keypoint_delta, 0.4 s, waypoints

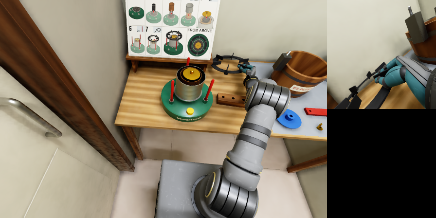R 419 555 650, -46 25 85, 87 -8 49, 0, tips 12 33 104, 18 43 106, 4 42 104. Base. Head 6 56. Camera 1364, 0 83 55, 100 0 0

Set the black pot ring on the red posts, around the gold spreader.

R512448492475445491472443494t509542469i496468478m500488493 B500500500 E500500
